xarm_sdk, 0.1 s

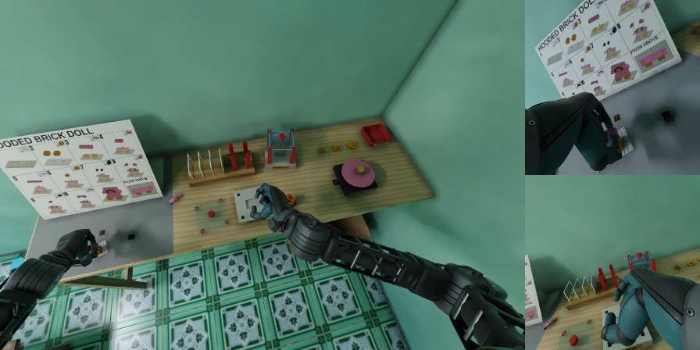R 471 -43 920, 31 67 -67, 91 -42 0, 13, tips 18 27 106, 18 67 108, 7 43 74, -10 40 66. L 490 488 792, 5 0 -100, -96 -27 -5, 5, tips 18 -33 106, 18 -59 107, 6 -45 63, -10 -43 56. Base. Head -13 60. Camera 225 -15 1515, 49 -11 -87, -23 -97 0
right.set_servo_cartesian([471.1, -43.4, 920.2, -179.7, -47.9, 64.6])
right.set_gripper_position(114)
right.move_thumb(17.7, 27.3, 106.5)
right.move_index(17.7, 66.9, 107.5)
right.move_middle(6.5, 43.5, 74.0)
right.move_ring(-10.2, 40.5, 66.0)
left.set_servo_cartesian([490.1, 488.0, 792.1, -177.4, -0.5, -74.4])
left.set_gripper_position(42)
left.move_thumb(17.9, -32.5, 106.5)
left.move_index(18.2, -59.3, 107.5)
left.move_middle(6.3, -45.2, 63.1)
left.move_ring(-10.2, -43.1, 55.5)
base.move(0.0, 0.0, 0.0)
head.move(-13.0, 60.1)

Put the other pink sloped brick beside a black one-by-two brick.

right.set_servo_cartesian([470.9, -43.6, 920.1, -179.7, -47.9, 64.6])
right.move_thumb(17.7, 26.7, 106.3)
right.move_middle(6.5, 43.5, 74.1)
right.move_ring(-10.2, 40.5, 66.1)
left.set_servo_cartesian([490.1, 488.0, 792.0, -177.5, -0.5, -74.4])
left.set_gripper_position(0)
left.move_thumb(16.9, -35.5, 105.5)
left.move_index(19.2, -54.2, 105.4)
left.move_middle(6.4, -45.3, 63.1)
left.move_ring(-10.2, -42.4, 56.2)
